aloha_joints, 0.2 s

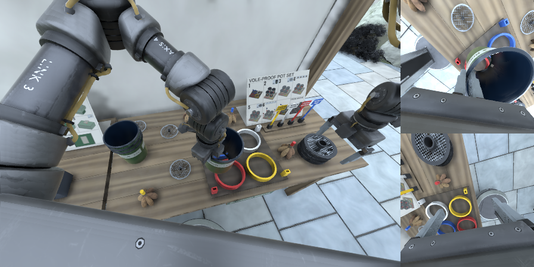R joints 124 -8 131 115 45 17 58, 462 -409 315, 0 0 -100, -94 -34 0, 110. L joints 112 -2 -111 125 -61 1 93, 373 15 286, 9 -5 -99, 85 -51 10, 9. Torso joints 824. Base. Camera 124 11 752, 60 9 -80, 14 -99 0
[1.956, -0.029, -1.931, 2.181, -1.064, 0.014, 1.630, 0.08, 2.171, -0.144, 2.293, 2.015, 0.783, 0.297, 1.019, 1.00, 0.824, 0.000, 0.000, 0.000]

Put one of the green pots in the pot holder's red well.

[1.881, -0.144, -1.949, 2.057, -1.060, -0.020, 1.574, 0.00, 2.172, -0.144, 2.293, 2.014, 0.783, 0.298, 1.020, 1.00, 0.824, 0.000, 0.000, 0.000]
